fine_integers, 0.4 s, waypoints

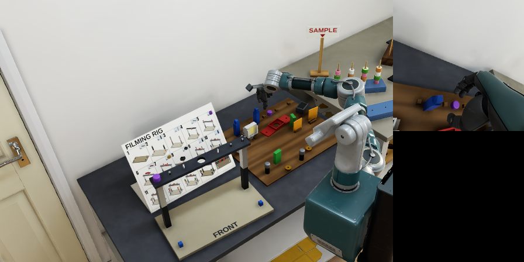R 671 -453 880, 2 -2 -100, 80 -60 3, 40, tips 15 19 124, 23 74 126, 7 74 125, -10 41 66, -21 39 60. Base. Camera -286 852 2085, 57 -52 -64, -73 -67 -11
67061,-45331,88002,27882,13922,155,3969,1528,1927,12413,2333,7375,12551,672,7418,12527,-969,4075,6561,-2149,3934,5962,0,0,0

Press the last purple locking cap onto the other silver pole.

67666,-51606,81665,28719,11862,196,3985,1501,1954,12415,2330,7372,12547,668,7366,12515,-971,4071,6532,-2136,3908,5975,3,-4,0
